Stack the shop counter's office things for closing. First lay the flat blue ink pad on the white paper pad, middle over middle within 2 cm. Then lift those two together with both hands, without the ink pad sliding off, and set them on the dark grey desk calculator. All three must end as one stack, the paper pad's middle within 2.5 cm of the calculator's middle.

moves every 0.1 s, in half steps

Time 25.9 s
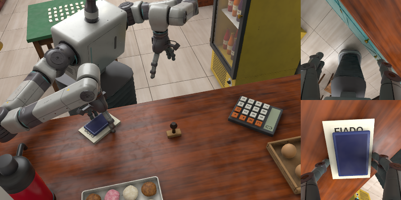C545 R437696421500600500425500567101t500440646i512558647m488558647e352671403 L500673478499600500443500418126t500575645i512426647m488426647e534644560

Rt500497500
hold
hold
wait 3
R501484498505504498500t500495500i500505500m500505500 L497498503501494504500t500498501i500502501m500502501
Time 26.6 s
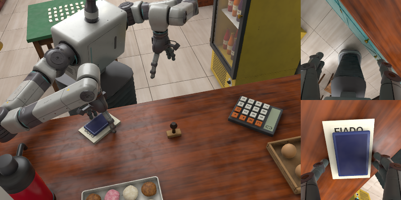C545 R437696421500600501426499567110t500435646i512563647m488563647e352671403 L500673478499600500444500417126t500575645i512426647m488426647e534644560

R503470492515510494500t500493500i500509500m500509500 L493498502503486510500t500493503i500506502m500506502e498494499
R510456491525516488500t500492500 L490500499509478518500t500498501i500502501m500502501e496482501
R518448491534522482500 L488500498511468525500t500493502i500505502m500505502e496480501
R532454500544528475500t500498500 L484500497517458531500t500488503i500509503m500509503e498502493
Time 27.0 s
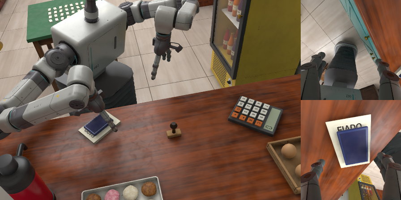C545 R440688419509598517433493574126t500427645i512572647m488572646e349668404 L498674478486599505458498409124t500571647i512430648m488430648e533641561

R547464512549532468500 L484498497519454536500t500485504i500511503m500511503e501526484
R561474521550536464500 L483502494524452540500t500490502e503538484
R570480524548536464500 L483500494526454541500t500512495i500492496m500492496e503538486
R575482521549538468500 L483500494529456539500t500515495i500489496m500489496
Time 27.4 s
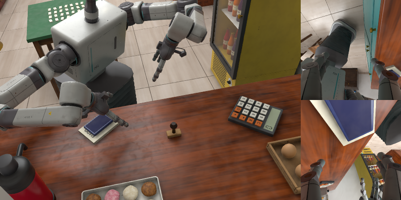C545 R455681423543577547452476584126t500427645i512572647m488572647e340660408 L493674476452587512495511401112t500565648i512435649m488435649e534648559

R578478514550542471500 L481502494533456539500
R570474499549546474500 L479506493535456539500
R560470485549548479500e487490508 L478504490535456539500
R544470471550548483500 L477502492536458538500
